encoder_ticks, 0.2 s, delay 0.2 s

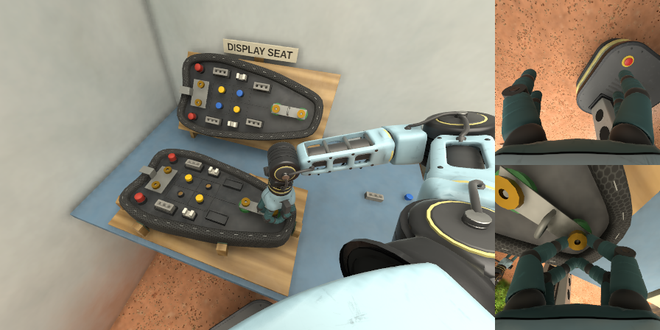R joints 69 73 -94 132 -107 78 -18, 314 -241 900, -8 1 -100, -18 -98 1, 19, tips 16 -17 130, 19 17 131, -19 4 126, -19 -5 126. L joints -21 28 -41 52 -163 18 -30, 64 318 485, 0 0 -100, 48 -88 0, 112, tips 19 66 131, 19 -66 131, -19 -66 131, -19 66 131. Torso joints 755. Base. Head -29 50. Camera 119 -38 1451, 56 -31 -77, -48 -88 0
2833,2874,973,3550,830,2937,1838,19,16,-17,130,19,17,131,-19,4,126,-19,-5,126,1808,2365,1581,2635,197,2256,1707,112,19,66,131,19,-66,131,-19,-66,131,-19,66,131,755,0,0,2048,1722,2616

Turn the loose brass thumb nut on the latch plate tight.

2832,2875,974,3551,832,2935,1848,3,18,2,122,18,-13,115,-19,-15,113,-19,15,113,1808,2365,1581,2634,197,2256,1707,112,19,66,131,19,-66,131,-19,-66,131,-19,66,131,755,0,0,2048,1722,2616
